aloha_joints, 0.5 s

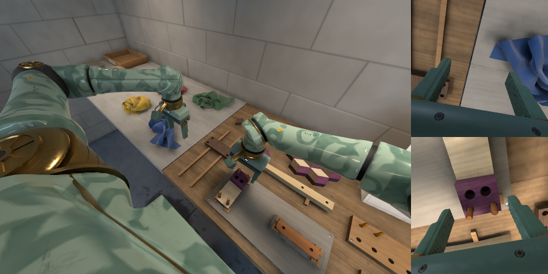R joints 95 -15 -109 69 -109 85 -121, 414 136 86, 0 1 -100, 1 100 1, 74. L joints 99 86 -102 117 117 -99 63, 366 426 143, -1 0 -100, -1 100 0, 74. Torso joints 356. Base. Camera 120 54 554, 52 46 -72, 67 -75 0
[1.736, 1.498, -1.783, 2.050, 2.036, -1.731, 1.102, 0.68, 1.654, -0.257, -1.900, 1.208, -1.905, 1.488, -2.110, 0.67, 0.356, 0.000, 0.000, 0.000]

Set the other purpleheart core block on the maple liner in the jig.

[1.736, 1.498, -1.783, 2.050, 2.036, -1.731, 1.102, 0.68, 1.747, 0.040, -1.860, 1.572, -1.942, 1.524, -1.917, 0.67, 0.356, 0.000, 0.000, 0.000]
